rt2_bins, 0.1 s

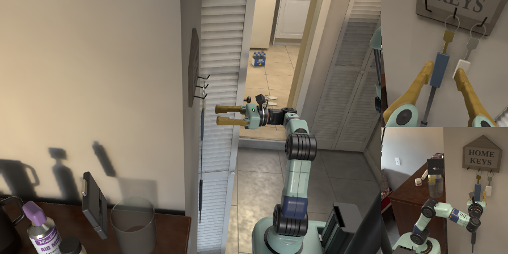R 279 -255 1522, 99 12 5, 12 -99 1, 48. Camera 282 557 2077, 9 -80 -60, -99 -11 0

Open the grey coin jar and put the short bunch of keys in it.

0 129 121 124 129 125 124 134
